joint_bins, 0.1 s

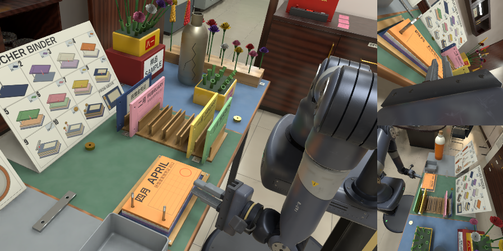R joints -88 76 104 -80 87 -75, 288 269 72, 98 -21 -5, 0 -25 97, 13. Torso joints 509. Base. Camera 158 784 621, 26 -77 -58, -91 -40 11

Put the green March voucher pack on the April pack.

132 122 128 141 127 139 38 128 128 128 128
